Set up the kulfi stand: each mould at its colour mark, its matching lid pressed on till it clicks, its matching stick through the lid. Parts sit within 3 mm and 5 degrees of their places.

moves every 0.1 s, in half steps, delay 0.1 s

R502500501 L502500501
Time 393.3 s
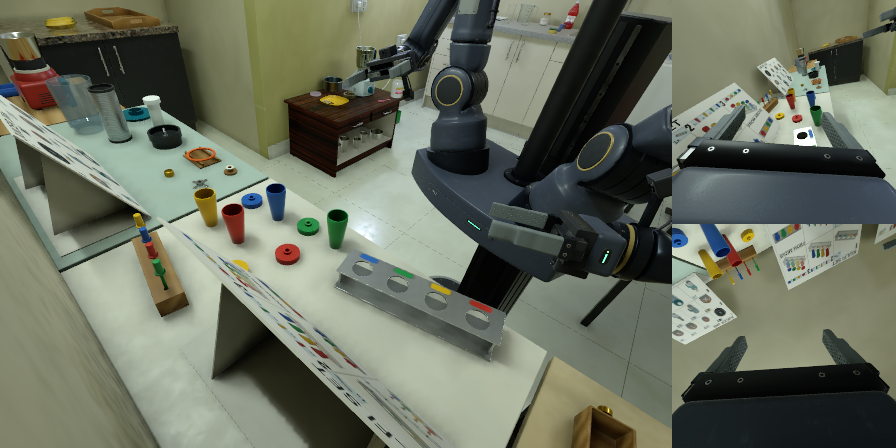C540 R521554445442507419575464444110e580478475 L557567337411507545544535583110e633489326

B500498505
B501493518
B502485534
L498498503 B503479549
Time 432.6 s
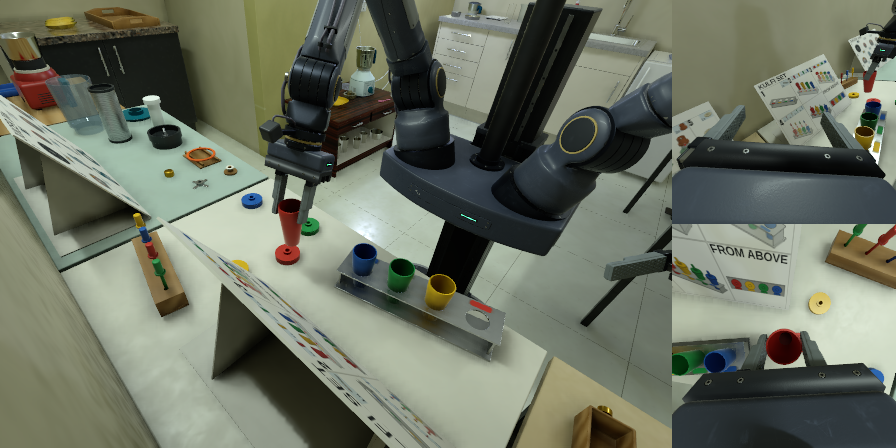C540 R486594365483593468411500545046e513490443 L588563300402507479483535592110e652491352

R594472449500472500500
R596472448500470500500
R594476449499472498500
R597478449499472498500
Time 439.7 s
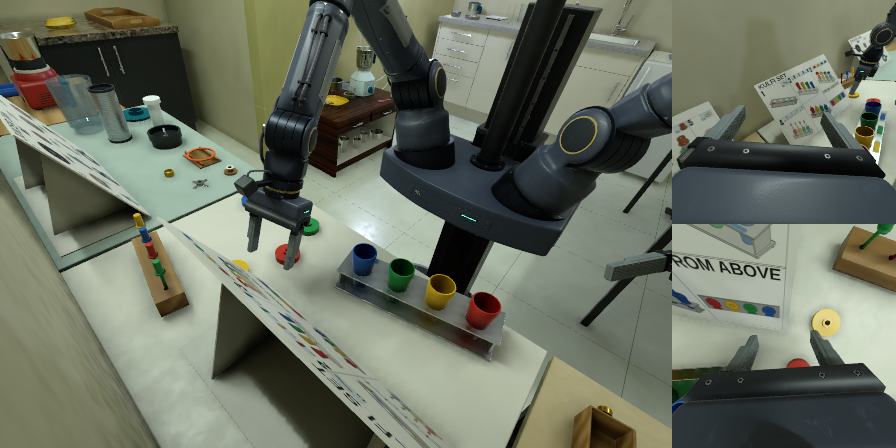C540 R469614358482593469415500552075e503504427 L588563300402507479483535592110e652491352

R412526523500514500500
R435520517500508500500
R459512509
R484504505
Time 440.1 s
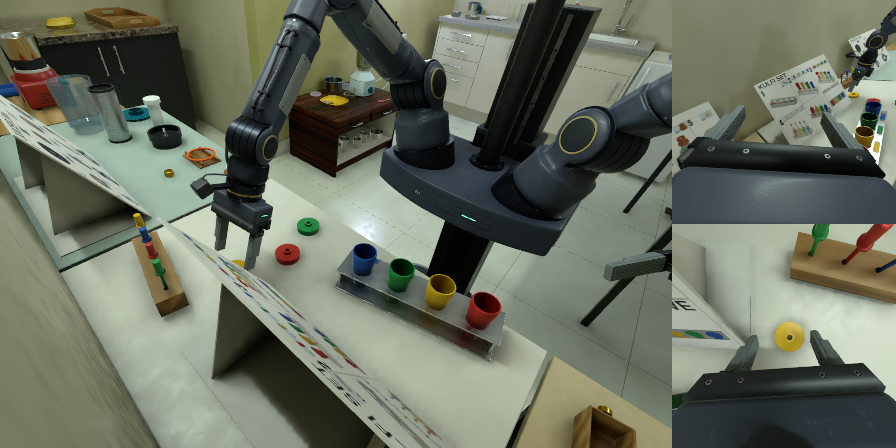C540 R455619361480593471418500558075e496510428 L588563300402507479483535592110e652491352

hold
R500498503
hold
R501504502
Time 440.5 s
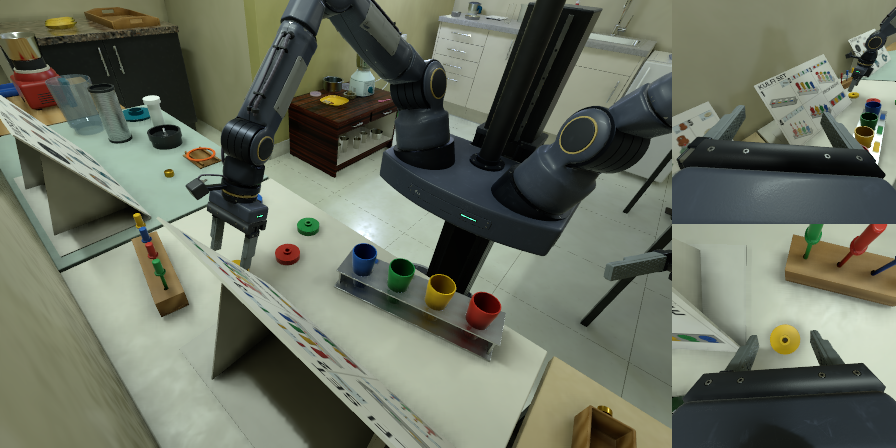C540 R454619362480593471418500558075e495511429 L588563300402507479483535592110e652491352

R502518503501502502500
R504530505
R502538503
R500540503498500501489
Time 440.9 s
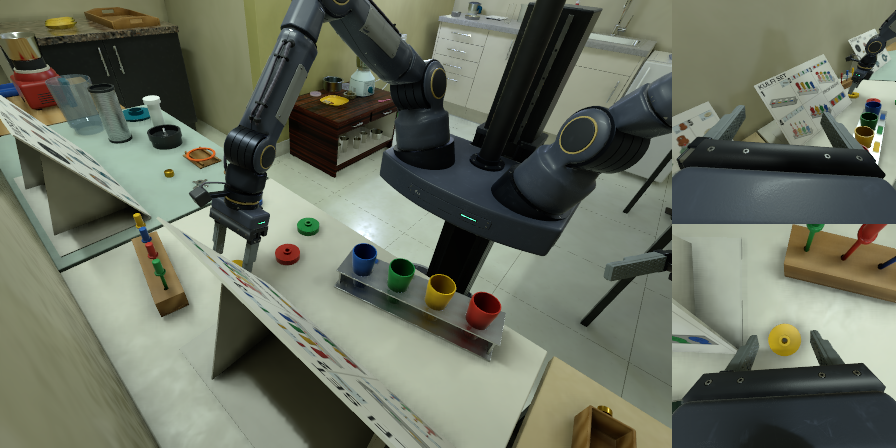C540 R454625362479594472419499558075e495514426 L588563300402507479483535592110e652491352

R500532503
R501520502
hold
hold
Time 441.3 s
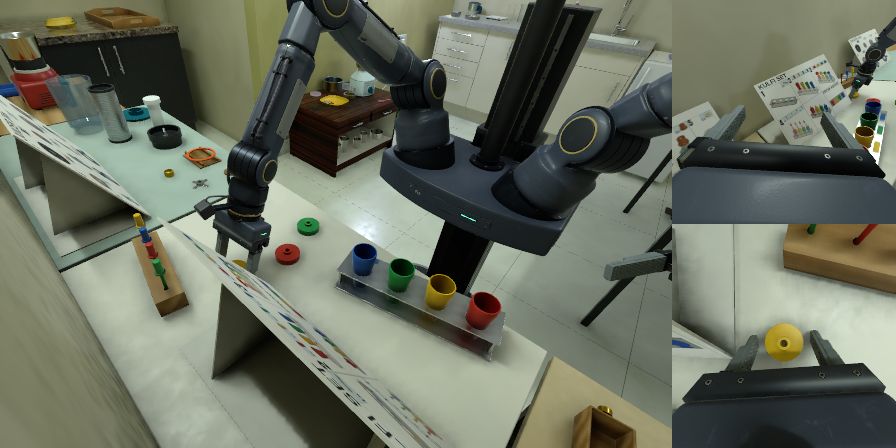C540 R454630362478593471419499558069e494517424 L588563300402507479483535592110e652491352

hold
R501498502500500500460
R501500502500500500460
R501500502500500500490
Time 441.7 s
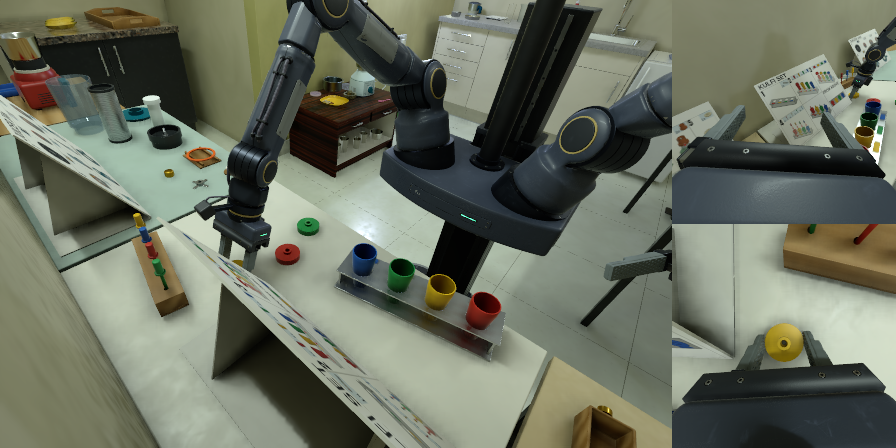C540 R454630362478593471419499558055e494517424 L588563300402507479483535592110e652491352

R500498503500500500490
R500498503500500500490
hold
hold
hold
R501500502
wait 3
R503478500
R508458501
R532444496500494500500e516464521
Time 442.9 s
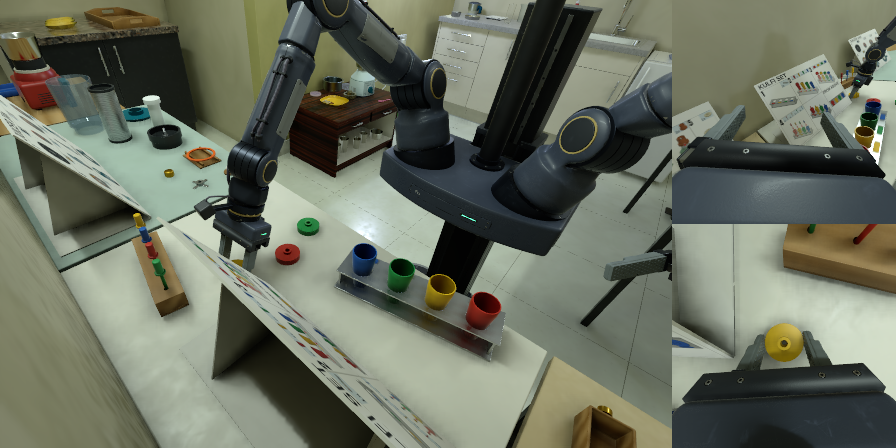C540 R454627362478593471419499558054e495514425 L588563300402507479483535592110e652491352

R558444491500488500500e523458520
R578448487500482500500e532456513
R590454483499480498500e536458505
R596458478500478497500e537464502
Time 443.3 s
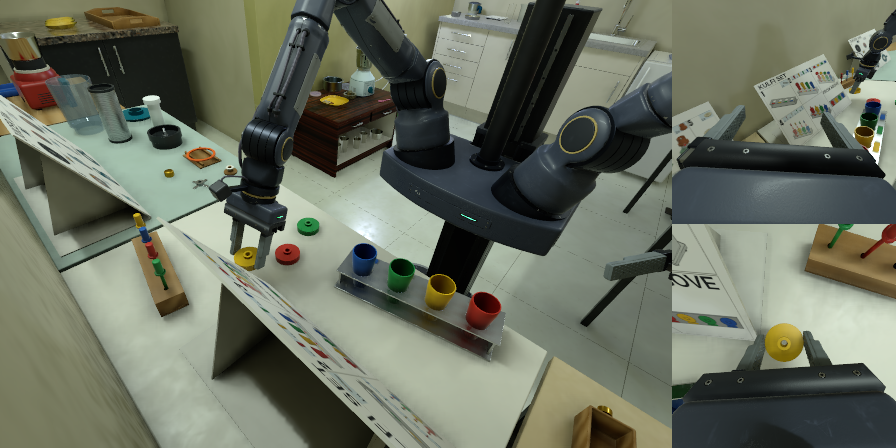C540 R465617360481593469414499552054e499507428 L588563300402507479483535592110e652491352

R598462477502476499500e532470503
R601464474500472500500e531474502
R600466473500472500500
R602466473499472498500
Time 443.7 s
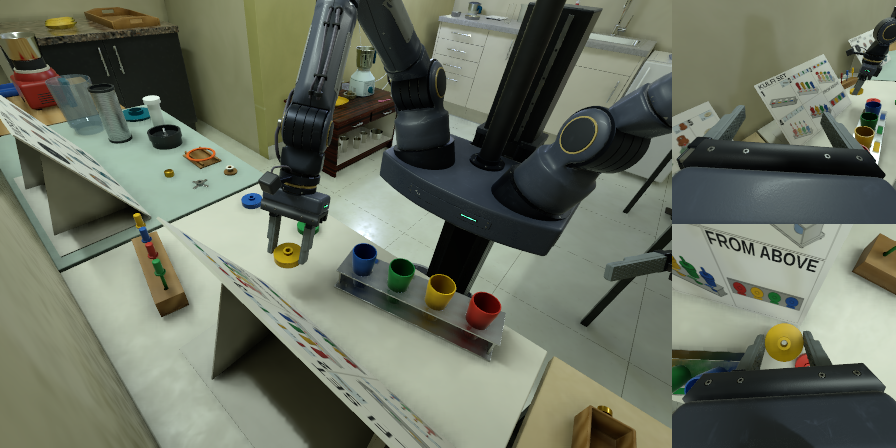C540 R489608354488593466406499533054e509498429 L588563300402507479483535592110e652491352

R604470475499472498500
R604472475500470500500
R602476476500472500500
R605478476499474498500
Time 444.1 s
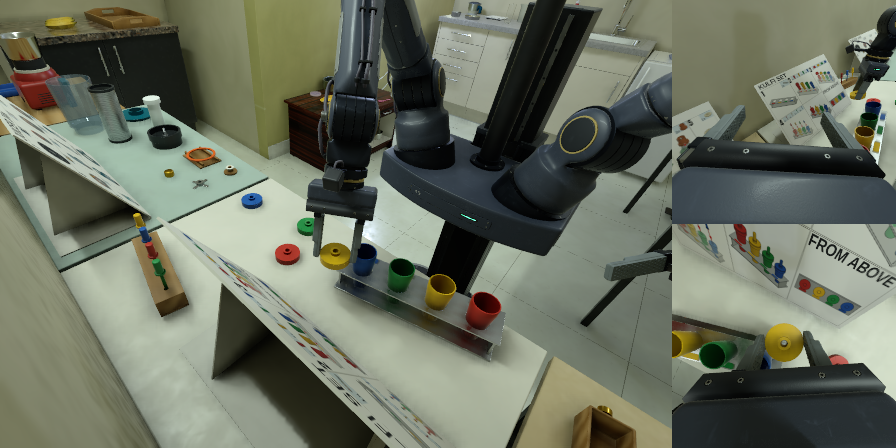C540 R511602348495593464401499512054e516494427 L588563300402507479483535592110e652491352

R603484477500476497500
R608490476502476499500
R604494479500478500500
R600498480500482500500
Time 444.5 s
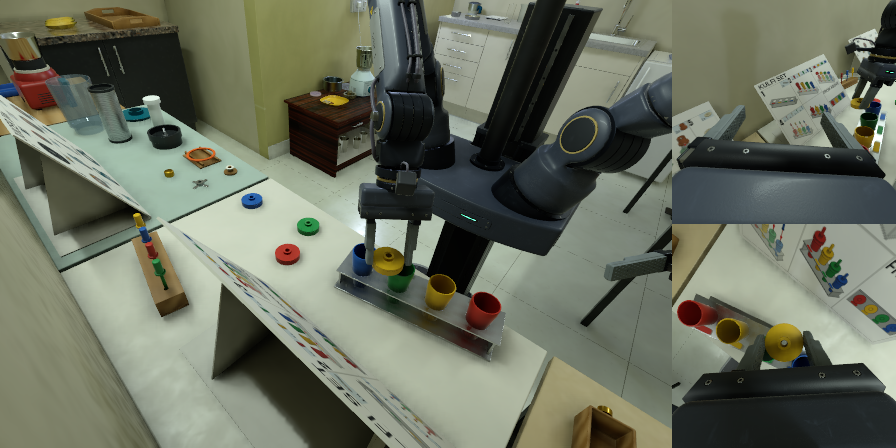C540 R534599343502594465400500494054e523494422 L588563300402507479483535592110e652491352

R594500482499486498500
R570502487499490498500
R547502492
R520500497
